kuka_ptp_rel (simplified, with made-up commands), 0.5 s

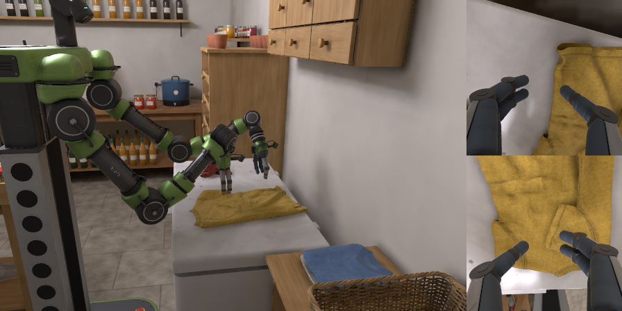R joints -20 26 106 39 -109 127, 543 17 938, 7 0 -100, 5 -100 0, 46, tips 0 -32 145, 12 31 147, -12 31 147. L joints 1 44 73 39 -100 108, 731 165 929, 12 3 -99, 15 -99 -1, 46, tips 0 32 146, 12 -31 147, -12 -31 147. Torso joints 538. Base. Camera 392 -1189 1484, 14 94 -32, 99 -15 1

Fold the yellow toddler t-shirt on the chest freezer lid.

R: PTP_REL {A1 -7.11, A2 -0.45, A3 -1.05, A4 -4.96, A5 2.96, A6 5.83}
R: GRIP(46.4)
L: PTP_REL {A1 -0.13, A2 4.96, A3 -11.45, A4 0.62, A5 5.11, A6 -3.50}
L: GRIP(46.4)
